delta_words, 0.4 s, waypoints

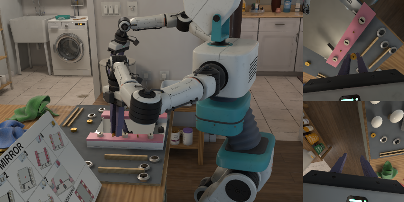R -212 478 1758, -28 95 16, -49 0 -87, 56. L -144 554 1168, -8 100 -6, 63 1 -78, 23. Base. Camera 651, -1 35 94, 100 2 0

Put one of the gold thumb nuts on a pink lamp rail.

R right 0 L right 70 up 3 away 39 tipright 1 close 5 B500500500
